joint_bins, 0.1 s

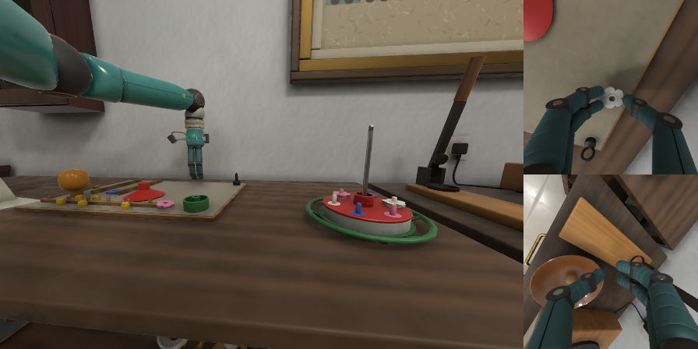R joints 131 66 -100 63 -56 68 134, 694 -243 160, 25 31 -92, 37 85 39, 15, tips 0 -17 145, 12 16 147, -12 16 147. L joints 87 85 -54 63 -88 91 43, 561 538 47, 1 -1 -100, 73 68 0, 26, tips 0 26 146, 12 -18 147, -12 -17 147. Torso joints 366. Base. Head 31 10. Camera 172 48 145, 84 51 -17, 52 -85 0

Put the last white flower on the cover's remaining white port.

128 128 128 128 128 128 128 31 128 128 128 128 128 128 128 128 128 129 130 130 144 129 131 145 23 128 128 128 128 128 128 128 128 128 128 128 128 128 128 128
